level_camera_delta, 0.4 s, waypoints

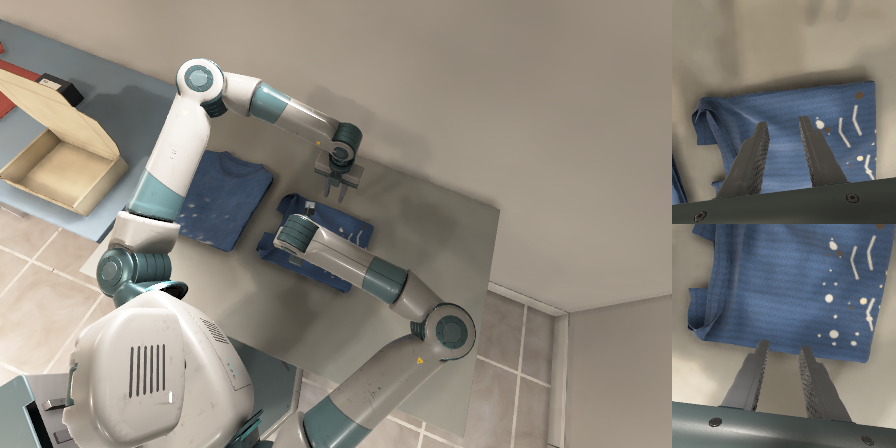R -3 831 276, 6 99 16, 93 0 -36, 36. L 79 831 481, -1 100 0, 93 1 -37, 36. Base. Camera 983, 9 90 42, 99 -10 0

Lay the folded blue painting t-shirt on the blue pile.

R518500493500500500497 L517500492500500499497 B500500500
